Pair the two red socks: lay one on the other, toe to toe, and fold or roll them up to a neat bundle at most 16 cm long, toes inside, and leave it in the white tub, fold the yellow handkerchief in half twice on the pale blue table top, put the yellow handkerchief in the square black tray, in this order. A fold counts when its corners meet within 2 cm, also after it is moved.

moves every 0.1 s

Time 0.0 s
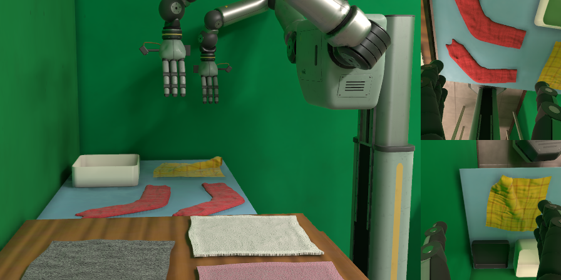C509 R496538778501600500516500401126t500425645i523574647m500574647r477574647e565438792 L470521645500600500484500599126t500576645i523426647m500426647r477426647e531437598

R501499499 L502499499
B505503500
B515510501
B527518501
B532521501
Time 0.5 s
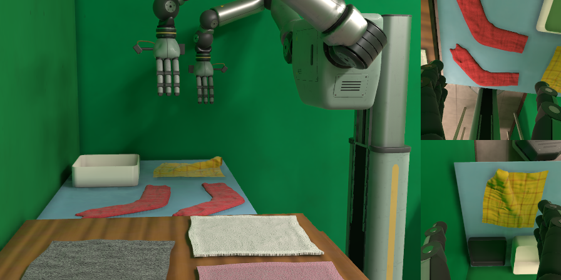C509 R489538772501600500516500401126t500425645i523574647m500574647r477574647e558438787 L464521639500600499484500599126t500576645i523426647m500426647r477426647e525437593

B527517501
B514509501
hold
hold
L506496504
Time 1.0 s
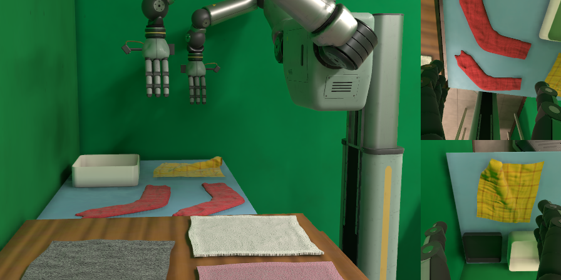C509 R485537768501600500516500401126t500425645i523574647m500574647r477574647e553438781 L460520635500600500484500599126t500576645i523426647m500426647r477426647e519436587

hold
hold
hold
L502499499
hold
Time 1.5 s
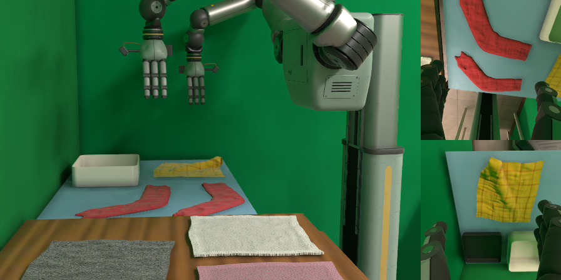C509 R483538767501600500517500401126t500425645i523574647m500574647r477574647e552438781 L458522633501600500483500599126t500576645i523426647m500426647r477426647e519437587

hold
hold
hold
R501501498
R504504499498500500500
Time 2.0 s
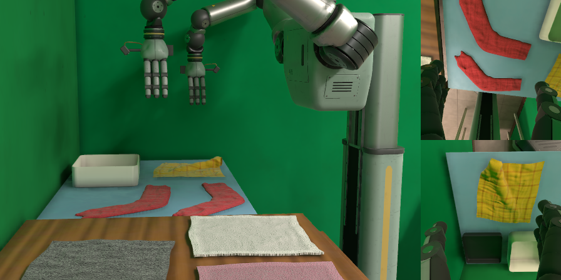C509 R484538767501600500517499401126t500425645i523574647m500574647r477574647e552438781 L458522634501600500483500599126t500576645i523426647m500426647r477426647e519437587

R507508500497501500500
R509511500496501501500e505515511
R510514498495500501500e506520514
R510518495495500500500e506523515
R511521492494500500500e505526515
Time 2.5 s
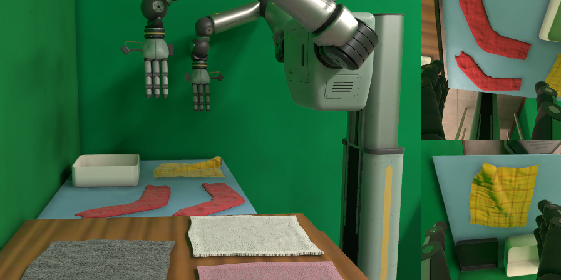C509 R488547766501600491516491402126t500425645i523574647m500574647r477574647e556446787 L459521634500600500483500599126t500576645i523426647m500426647r477426647e519437587

R511524487493499500500e505530516
R511527481491497500500e503534516
R510529475491496500500e500539515
R509529469491495500500e497542513
R508530462490493500500e493545511
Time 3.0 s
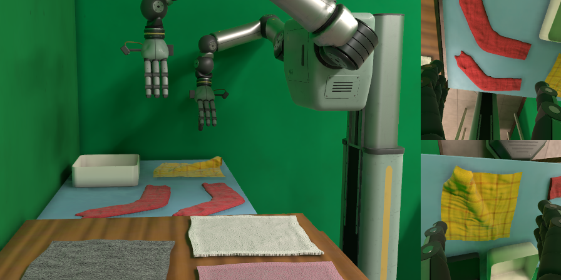C509 R494563753503596474523474406126t500425645i523574647m500574647r477574647e558465795 L459521634500600500483500599126t500576645i523426647m500426647r477426647e519437587

R507528455490491501500e488546507
R506526447490488501500e483548505
R506523441490486501500e476546500
R507519438491484502500e472544495
R507514435492482503500e466541491
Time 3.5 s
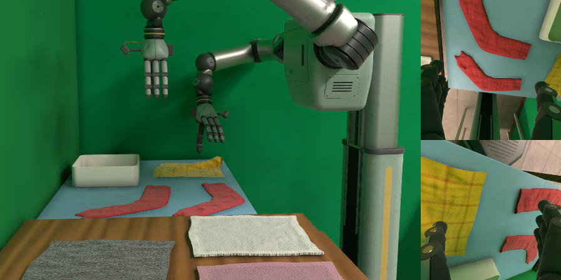C509 R497576722510590458546458421126t500425645i523574647m500574647r477574647e548490797 L459521634500600500483500599126t500576645i523426647m500426647r477426647e519437587

R509510434493481503500e462534486
R510506434494478505500e457529481
R512503438496477506500e456524477
R515501444498477506500e454515473
R516499451499476507500e454506470
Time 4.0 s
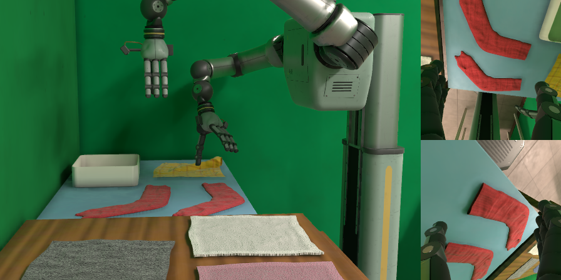C509 R503579689520588458577459452126t500425645i523574647m500574647r477574647e525504785 L459521634500600500483500599126t500576645i523426647m500426647r477426647e519437587

R516498458501476508500e456500469
R516498465502477509500e459496467
R515499473504477509500e461488466
R513499480505478510500e465484466
R510499486506479510500e469482466
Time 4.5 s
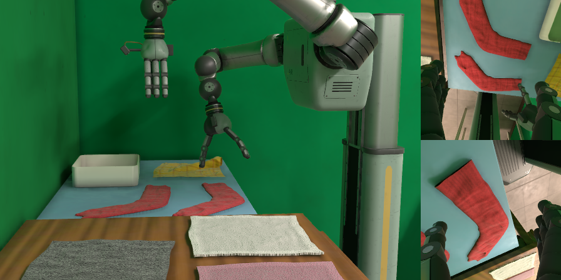C509 R510579674520594473597477489126t500425645i523574647m500574647r477574647e503500767 L459521634500600500483500599126t500576645i523426647m500426647r477426647e519437588

R509500492507481509500e473478467
R506501497507482509500e477476468
R503500501507484509500e481478471
R501500503507486509500e485476473
R499500505507487508500e488477475
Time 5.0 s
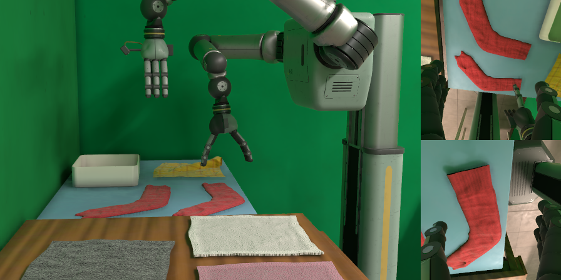C509 R511579674509599490598493518126t500425645i523574647m500574647r477574647e491487750 L459521634500600500483500599126t500576645i523426647m500426647r477426647e519437588

R498499506507489507500e491482478
R498498505505492506500e494484484
R497498505504493505500e496485488
R498499504504495503500e497491489
R499500502503497502500e497496494
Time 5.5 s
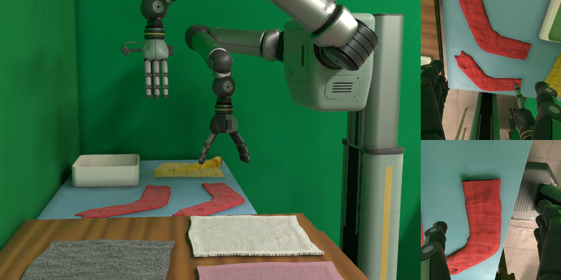C509 R509579678501600500595499532126t500425645i523574647m500574647r477574647e488479741 L459522634500600500483500599126t500576645i523426647m500426647r477426647e519437588

R500499500
R501499500
hold
hold
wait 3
R502499498
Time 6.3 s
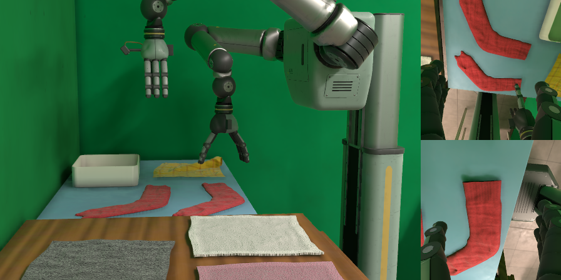C509 R509579678500600500595500532126t500425645i523574647m500574647r477574647e488478740 L459521634500600500483500599126t500576645i523426647m500426647r477426647e519437588

hold
hold
L502500499500499500500
Rt500503500i500496500m500496500r500496500 L504503497500495500500t500496500i500504500m500504500r500504500
Rt500507500i500493500m500493500r500493500 L507508494500490500500t500493500i500507500m500507500r500507500
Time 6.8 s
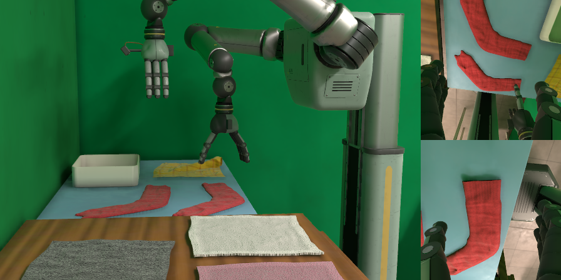C509 R509579677500600500595500532126t500425645i523573647m500573647r477573647e487478740 L459522633500600500480500598126t500575645i523427647m500427647r477427647e519437587

R501499499t500510500i500491500m500491500r500491500 L512516488500481500500t500490500i500510500m500510500r500510500e500505483
Rt500510500i500490500m500490500r500490500 L518524483500472500500t500489500i500510500m500510500r500510500e501508474
Rt500509500i500490500m500490500r500490500 L523530479500464500500t500491500i500510500m500510500r500510500
Rt500507499i500489499m500489499r500489499 L525535477500458501500t500493500i500510500m500510500r500510500
Rt500506499i500489499m500489499r500489499 L526537475500456501500t500494500i500511500m500511500r500511500
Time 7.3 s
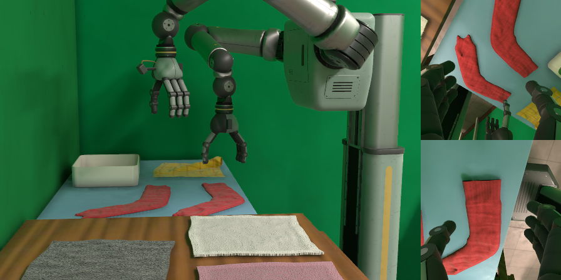C509 R509579677500600500595500532100t500439646i523557647m500557647r477557647e488478740 L469537624500600500430500572100t500561646i523443647m500443647r477443647e518444571

Rt500506500i500489500m500489500r500489500 L526536475500456500500t500494500i500511500m500511500r500511500
R501499500t500507499i500490500m500490500r500490500 L527536476500456500500t500493500i500511500m500511500r500511500
Rt500508499i500489500m500489500r500489500 L527537476500456500500t500492499i500511500m500511500r500511500e503526470
Rt500509500i500489500m500489500r500489500 L526537476500455500500t500491499i500511500m500511500r500511500e505526471
Rt500510500i500495500m500495500r500495500 L526536477500456500500t500491500i500505500m500505500r500505500e506527472
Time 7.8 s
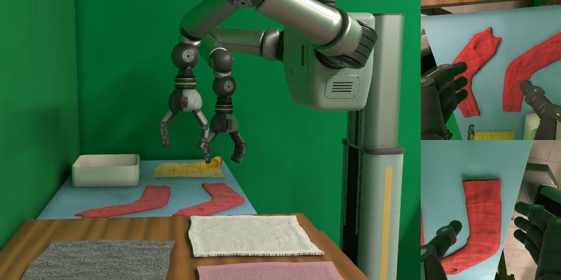C509 R509579677500600500595500532074t500448645i523540646m500540646r477540646e488478740 L482557611500600500400500497074t500551645i523460647m500460647r477460647e520459552

Rt500510500i500496500m500496500r500496500 L526537476500455500500t500490500i500504500m500504500r500504500e508527472
Rt500510500 L526536476500456500500t500490500
Rt500501500 L523532479500461500500t500499500
Rt500511499i500492499m500492499r500492499 L519526483500468500500t500489499i500508499m500508499r500508499
Rt500502500i500499500m500499500r500499500 L514518489500478500500t500498500i500501500m500501500r500501500
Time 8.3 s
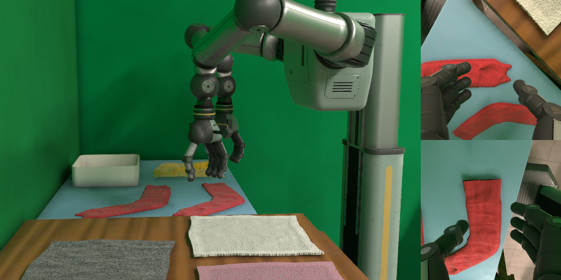C509 R509579677500600500595500532059t500459645i523535646m500535646r477535646e488478740 L495576599500600500430500429059t500542645i523465647m500465647r477465647e525473539

Rt500503500i500499500m500499500r500499500 L509511493500486500500t500498500i500501500m500501500r500501500
Ri500503501m500503501r500503501 L504504497500493500500t500499500i500497500m500497500r500497500
Rt500501500 L502501500
hold
Ri500501500m500501500r500501500
L501499500
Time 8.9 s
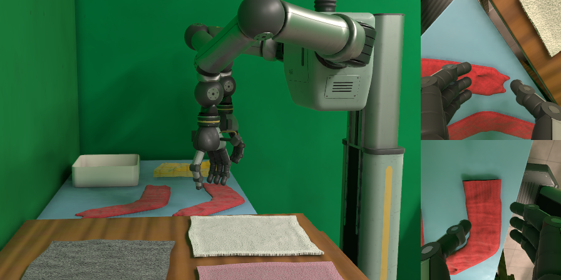C509 R509579677500600500595500532057t500462645i523536647m500536647r477536647e488478740 L497579597500600500440500420056t500538645i523464647m500464647r477464647e526476537

hold
L501498500
R501499501 L501498500
hold
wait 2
B504500496
